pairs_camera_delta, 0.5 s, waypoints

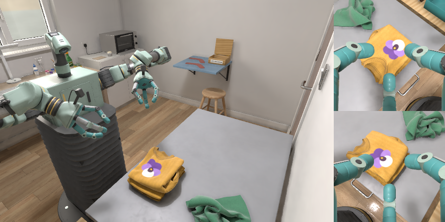R -226 60 691, 84 45 31, -23 80 -55, 45, tips 0 -31 147, 26 15 147, -26 16 147. L -85 -38 853, 20 88 -42, -79 -11 -60, 45, tips 0 30 147, 26 -15 147, -27 -15 146. Base. Camera 1483, -2 -87 -50

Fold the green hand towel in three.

R: position x=+4 y=+2 z=-1 rotation rx=+0.1 ry=-0.1 rz=+0.1 grip=+1 thumb thumb_x=+0 thumb_y=-1 thumb_z=+0 index index_x=+0 index_y=+1 index_z=+0 middle middle_x=+0 middle_y=+0 middle_z=+0 | L: position x=+4 y=+2 z=-1 rotation rx=+0.1 ry=-0.1 rz=+0.2 grip=+1 thumb thumb_x=+0 thumb_y=+0 thumb_z=+0 index index_x=+0 index_y=+0 index_z=+0 middle middle_x=+0 middle_y=+0 middle_z=+0 | base forward=+109 left=+1 turn_left=-8.8
